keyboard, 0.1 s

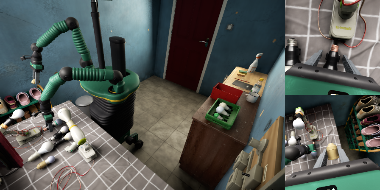R -822 594 995, -23 94 -26, -75 0 66, 36. L -721 912 805, -13 98 -12, -70 0 72, 74. Base. Camera 928, 2 57 82, 100 -4 0

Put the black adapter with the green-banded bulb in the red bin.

R> x10 L> s1 x40
